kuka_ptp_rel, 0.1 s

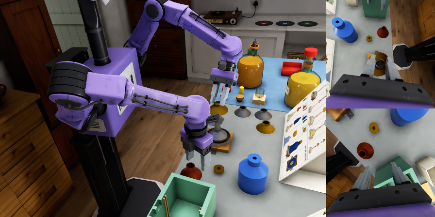R joints 151 33 24 113 113 69 -39, 464 -230 149, 0 0 -100, 84 -54 0, 57. L joints 150 -10 8 91 64 -82 88, 496 36 215, -18 -52 -83, -95 32 1, 30. Torso joints 694. Base. Camera 594 -819 768, -30 78 -55, 95 29 -11

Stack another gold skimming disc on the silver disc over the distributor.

R: PTP_REL {A1 0.06, A2 0.02, A3 -0.02, A4 0.06, A5 -0.01, A6 -0.01, A7 0.03}
L: PTP_REL {A1 -1.34, A2 -0.16, A3 -0.05, A4 0.43, A5 -0.18, A6 1.80, A7 -1.79}
L: GRIP(20.6)
